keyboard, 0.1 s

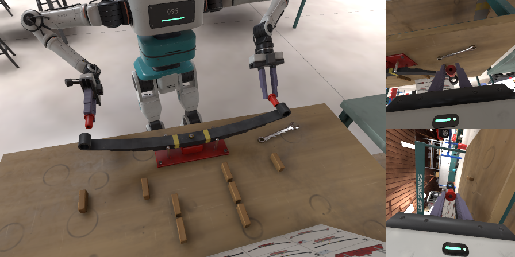R -352 603 581, 25 0 -97, 0 100 0, 32. L 334 614 727, 16 71 -69, 97 0 23, 32. Base. Camera 743, 2 75 66, 100 -3 0

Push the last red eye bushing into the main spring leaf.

R> d3 s7 x32 L> x32
